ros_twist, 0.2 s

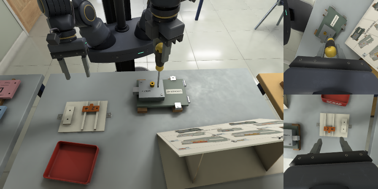R 430 -246 162, 38 -4 -93, -12 -99 0, 60. L 519 32 258, -1 3 -100, 97 23 -1, 33. Base. Camera 870 -126 582, -56 15 -82, 28 96 -2

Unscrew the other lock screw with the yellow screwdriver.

right_twist: {linear: {x: 0.001, y: 0.002, z: 0.000}, angular: {x: 0.00, y: 0.00, z: 0.00}}
right_gripper: {position: 0.060}
left_twist: {linear: {x: 0.038, y: 0.030, z: -0.007}, angular: {x: 0.00, y: -0.01, z: -2.08}}
left_gripper: {position: 0.024}
cmd_vel: {linear: {x: 0.000, y: 0.000}, angular: {z: 0.00}}
